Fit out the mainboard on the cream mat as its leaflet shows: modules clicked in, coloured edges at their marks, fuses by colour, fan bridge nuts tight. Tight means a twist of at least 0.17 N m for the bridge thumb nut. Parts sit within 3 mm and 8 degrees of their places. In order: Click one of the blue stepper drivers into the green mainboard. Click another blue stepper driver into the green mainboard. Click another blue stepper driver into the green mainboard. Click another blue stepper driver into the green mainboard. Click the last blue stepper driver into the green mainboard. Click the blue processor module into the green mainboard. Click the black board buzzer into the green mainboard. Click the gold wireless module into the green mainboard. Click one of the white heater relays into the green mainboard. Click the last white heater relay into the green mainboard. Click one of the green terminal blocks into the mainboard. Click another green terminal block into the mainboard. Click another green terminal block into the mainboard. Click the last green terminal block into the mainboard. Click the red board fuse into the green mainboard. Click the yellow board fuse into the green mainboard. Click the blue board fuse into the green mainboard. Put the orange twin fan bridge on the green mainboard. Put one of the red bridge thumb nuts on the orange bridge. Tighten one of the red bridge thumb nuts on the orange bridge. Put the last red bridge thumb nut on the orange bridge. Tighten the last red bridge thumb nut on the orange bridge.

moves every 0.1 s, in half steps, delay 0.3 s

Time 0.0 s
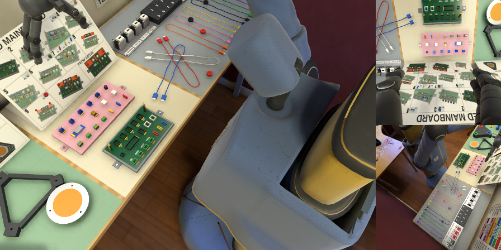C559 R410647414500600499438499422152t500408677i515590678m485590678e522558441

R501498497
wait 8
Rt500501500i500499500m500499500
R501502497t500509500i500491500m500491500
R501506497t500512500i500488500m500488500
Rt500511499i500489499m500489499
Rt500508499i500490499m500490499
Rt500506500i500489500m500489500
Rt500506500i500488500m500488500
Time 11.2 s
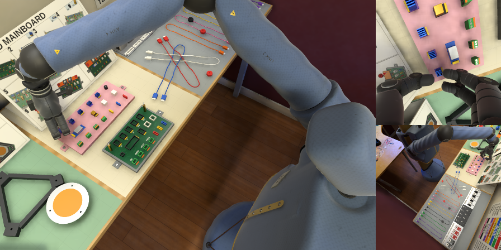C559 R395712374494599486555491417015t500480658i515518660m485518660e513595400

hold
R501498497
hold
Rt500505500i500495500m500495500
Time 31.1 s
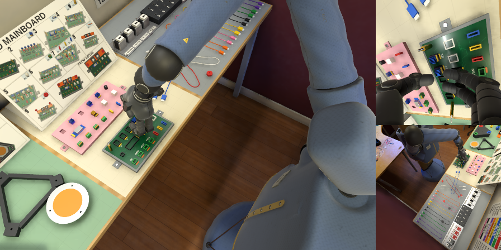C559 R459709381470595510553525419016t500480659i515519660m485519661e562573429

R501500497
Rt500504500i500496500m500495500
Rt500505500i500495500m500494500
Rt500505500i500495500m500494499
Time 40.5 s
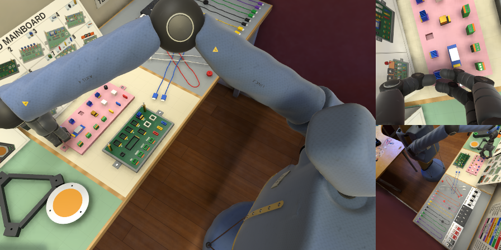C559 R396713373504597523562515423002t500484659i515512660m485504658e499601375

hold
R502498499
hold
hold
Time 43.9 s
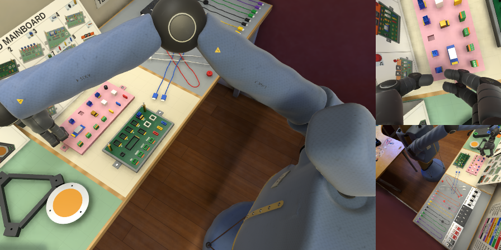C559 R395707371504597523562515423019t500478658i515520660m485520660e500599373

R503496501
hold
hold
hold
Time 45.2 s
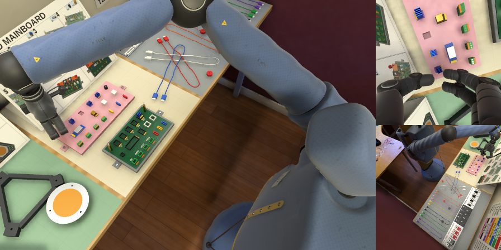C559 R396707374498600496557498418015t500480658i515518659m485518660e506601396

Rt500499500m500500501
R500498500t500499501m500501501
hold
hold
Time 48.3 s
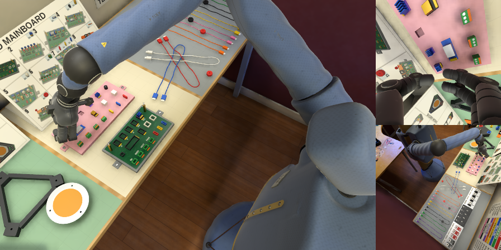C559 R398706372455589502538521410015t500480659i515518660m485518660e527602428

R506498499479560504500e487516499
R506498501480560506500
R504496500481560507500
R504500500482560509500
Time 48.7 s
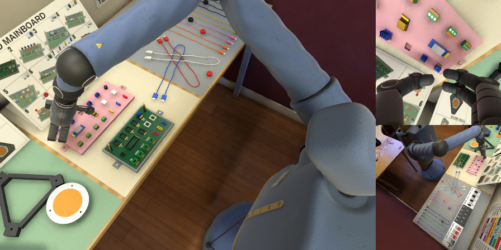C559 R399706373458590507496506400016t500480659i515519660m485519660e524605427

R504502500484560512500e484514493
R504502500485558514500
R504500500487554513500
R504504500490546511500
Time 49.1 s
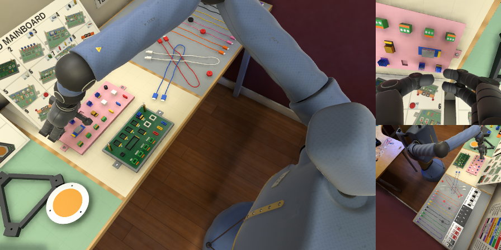C559 R400706374457589513453491412016t500480659i515519660m485519660e522608427

R502506499495530508500
R501508497499516506500
R501506497
hold
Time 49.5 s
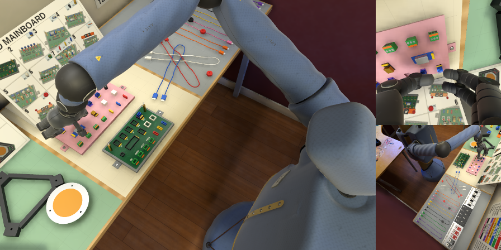C559 R401707374456587522426479436016t500480659i515519660m485519660e519610426

hold
hold
R501492497501496497500
R501486497502488496500e507494503
R499486498504472491500e514494510
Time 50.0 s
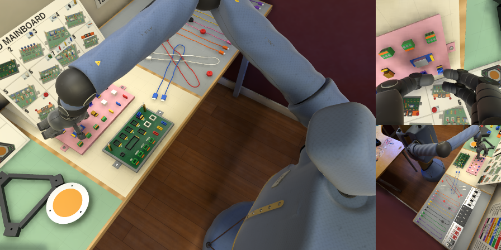C559 R401708374455586524424477439016t500480659i515519660m485519660e518611425

R496490498507452484500i500499500e515498517
R494494499511434479500e512500516
R493494497515422479500
R493496497521416480500
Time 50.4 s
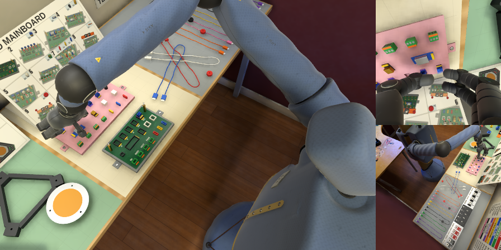C559 R401707374456588520430481431016t500480659i515519660m485519660e519609425

R493496497524414482500e498480482
R494500494527414486500
R494500494527416490500
R495504496525426494500e499480479
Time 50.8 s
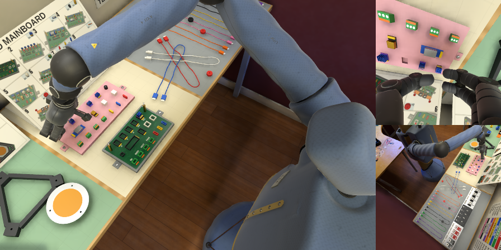C559 R400706374462592508474497403016t500480659i515518660m485519660e521608427

R496506498522440498500
R498506497514460500500
R501508497507478500500
R500506500503492501500
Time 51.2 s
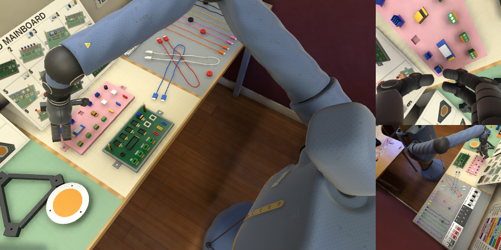C559 R398707373467594504534516407016t500480659i515518660m485519660e521602422

hold
R501498497
hold
R501500497
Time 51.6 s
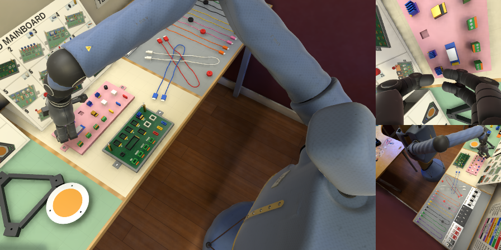C559 R398709373466594503552522417016t500480659i515518660m485519660e522601421

R498506497499500503500
R498512497500500504500
R496514498500500504500
R493514497
R494512499
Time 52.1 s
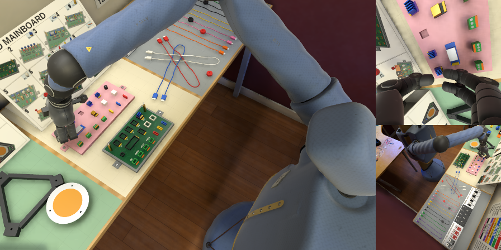C559 R398709373465594503551522417016t500480659i515518660m485519660e521601421

R496510498
hold
R501502497
Rt500504500i500496500m500495500
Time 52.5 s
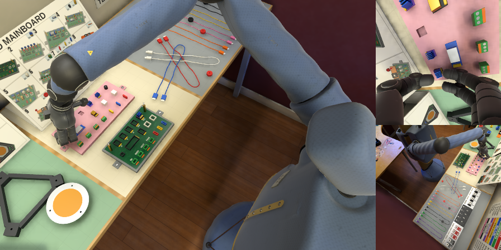C559 R396713373463593503551523417016t500480659i515518660m485519660e520603422

Rt500505500i500495500
Ri500495500m500495500
Rt500504500i500495500m500494500
Rt500499500i500499500m500495500
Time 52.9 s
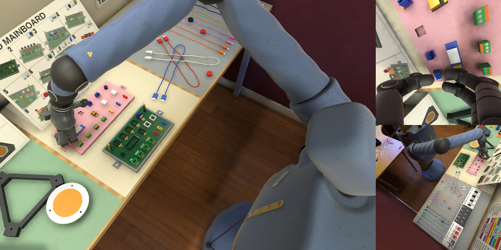C559 R396714373463593503551523417014t500481659i515517660m485518660e520604422

Rm500494500
Rt500501499i500498499m500499499
R499498498t500504498i500496498m500499498
Rt500506497i500494497m500498497
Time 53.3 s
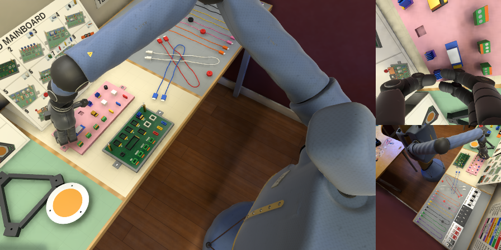C559 R396714373463593503551523417005t500484659i515513661m485511661e520604422

Rt500506497
Rt500506497i500493497m500498499
hold
R501496497t500506497m500499500
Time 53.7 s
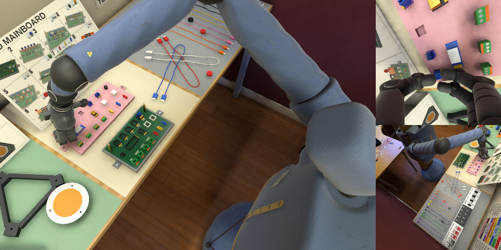C559 R396714373463593503551523417004t500484659i515513661m485508659e520604422

R501486497i500492496m500499500
R504476500
R523468502498500497500e518484506
R544466506495498492500e529480517
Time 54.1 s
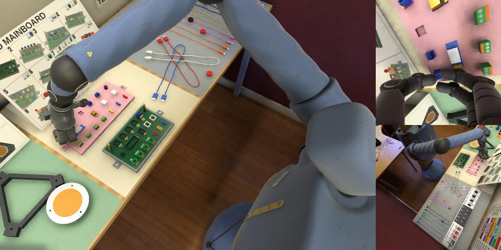C559 R396714373463593503551523417002t500485659i515513661m485506658e520604422

R570468510493498488500
R593478513492500484500
R607484516490500480500
R609488517489498479500e556492548
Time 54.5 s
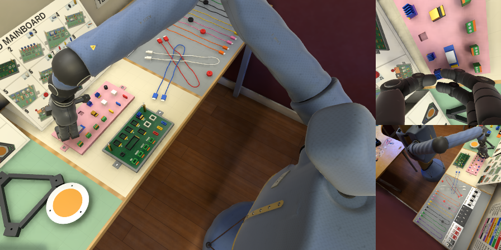C559 R401708374465594502552521417002t500485659i515513661m485506658e524600424

R610494518489498479500e555494546
R610496518491498478500
R610500518491498478500
R607504516489500479500
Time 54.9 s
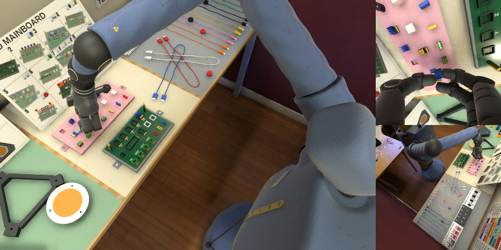C559 R422705377477597495554508416002t500485659i515513661m485505658e537597434

R593508513490500480500
R575512510492498484500e531508528
R547518504497498488500e514508515
R522518501e501512509
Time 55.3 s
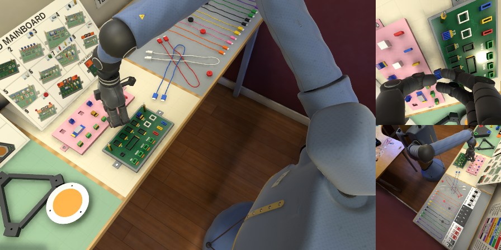C559 R446705381490599487555495417002t500485659i515513661m485505658e549597444

R506512499e496510505
R502502499
hold
hold
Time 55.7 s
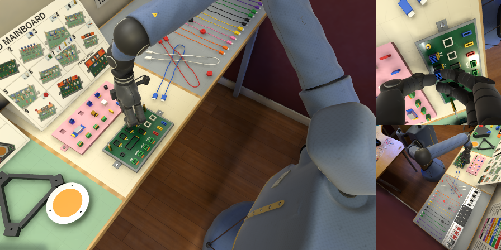C559 R457709382498599484555488417002t500485659i515513661m485505658e554599449

R501502497501502502500
R502504496504504502500
R502504496
R501504494
R501504497
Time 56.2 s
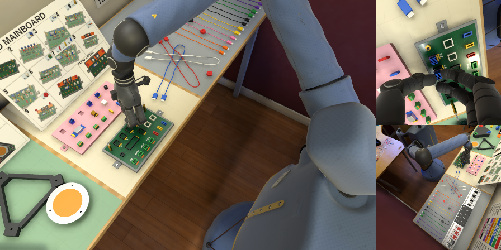C559 R457710383498599484554488417002t500485659i515513661m485505658e554599449

R501502497
R501502497
R501504497
hold
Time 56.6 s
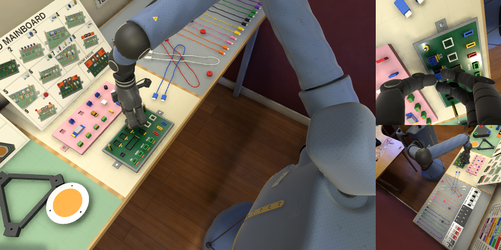C559 R457711382497599486553489416002t500485659i515513661m485505658e553600449

hold
hold
R502504496502500503500t500509495i500490495m500498499
R502506496503500505500i500489495m500497499
R502508496
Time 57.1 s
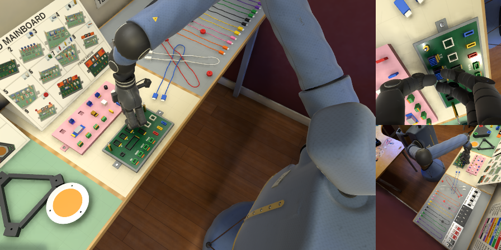C559 R457711382497599486553489416002t500485659i515513661m485505658e553600449

R500512496501500502500
R500516496
R500518496
R500522496
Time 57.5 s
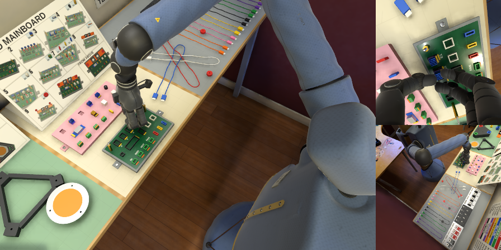C559 R457711382495599487554492416001t500485658i515514661m485503657e553600449

R500524496
hold
R500522496
hold
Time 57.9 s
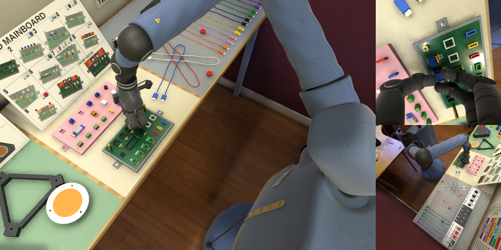C559 R457712382495599488554492416001t500485657i515514659m485503656e553600449

hold
R499520494t500511495m500499499
Rt500512494i500487497m500498499
R499522494
R499524494
hold
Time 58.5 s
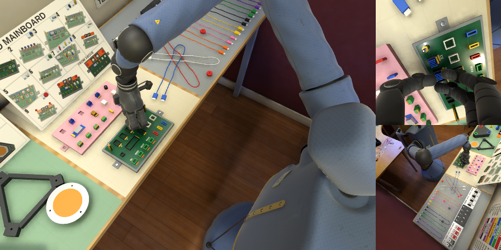C559 R457713382495599488554492416000t500485657i515515658m485502656e553601449

hold
R500526493t500513494i500485497m500499499
R500526493498502501500t500514493i500484496m500498499
R499528494
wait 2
R501512494
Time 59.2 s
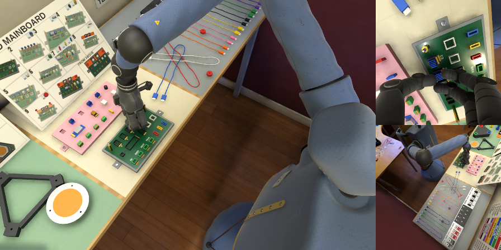C559 R457714382495599488554492416000t500485657i515515658m485501655e552601449

R502500496t500511495i500488498
R501500497t500504498i500496499e509500506
Rt500499499i500501499m500501500e506502506
Rt500497499i500502499m500502500
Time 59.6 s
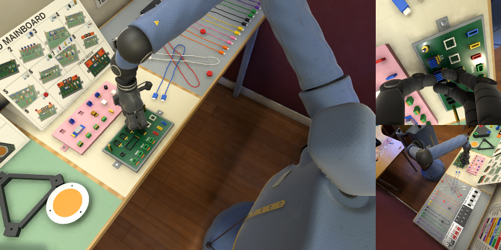C559 R457714382495599488554492416000t500485658i515514658m485500655e552601449

R501500497t500496499i500504500m500504500
Rt500495499i500505500m500505500
Rt500497501i500508502m500514503
Ri500507502m500514504
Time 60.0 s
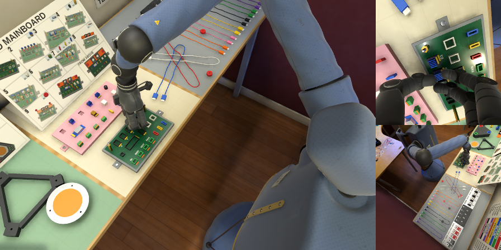C559 R457714382495599487554492416001t500484658i515515657m485501655e553600449

Ri500505502
Ri500499501m500506502
R501496497i500496501
R501488497m500502501
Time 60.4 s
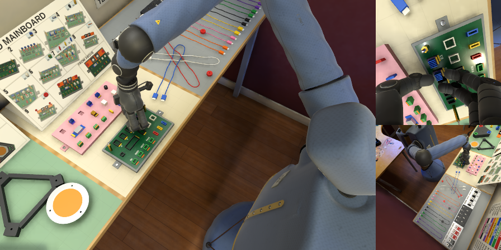C559 R457714382494599487553492416015t500480658i515522659m485513658e553601450

R499476498
R488470507
R473468521499500498500
R450474541498500497500i500499500
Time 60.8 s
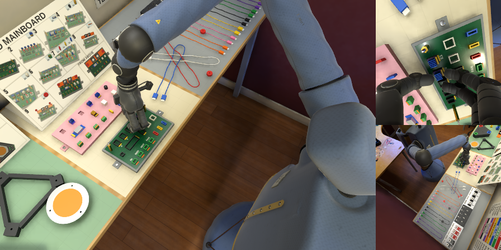C559 R457713382494599487553492416017t500480659i515520660m485518659e554600450

R431482555498498497500e468500480
R420488564498498497500t500502499i500498499m500499500e457502473
R415490567498498497500t500500499i500499500m500500501e450506470
R413496568498500497500t500501500m500499500e441514466
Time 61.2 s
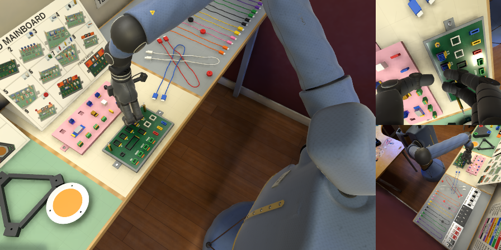C559 R452707387495599486553490416017t500480659i515519660m485519660e553599448

R416502566498500497500t500500501e436518462
R425508561498500497500e438520461
R437512551499500498500
R461514532
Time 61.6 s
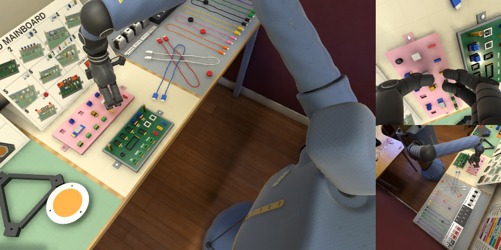C559 R434705402499599483554486417015t500481658i515518660m485518660e543599441

R481514514
R495510503
hold
R501498497500500500500
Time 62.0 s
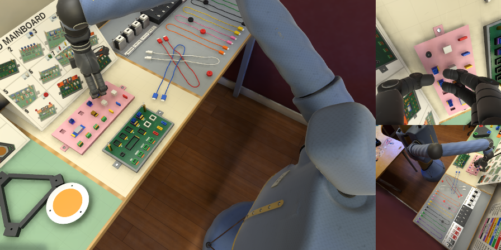C559 R421708413501598481554483418015t500481659i515518660m485518660e532603435

hold
hold
R500506496502498499500
R501512494
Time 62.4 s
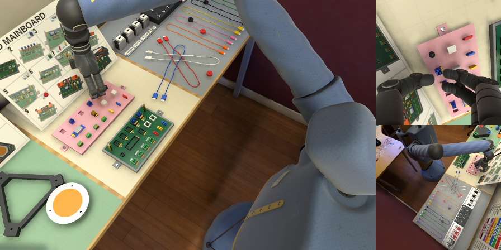C559 R420710414501598481554484417015t500481659i515518660m485518660e531604435

R500516493
R501516494
R501514494
R501510494
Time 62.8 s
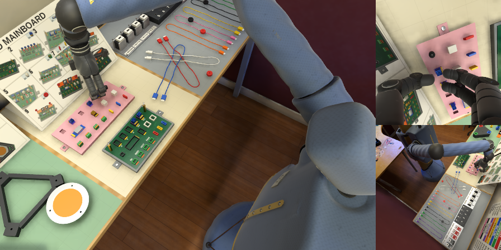C559 R420711413502598481555483418015t500481659i515518660m485518660e530605434

R501504497
hold
R501498497t500504500i500496500m500496500
Rt500505500i500495500m500495500
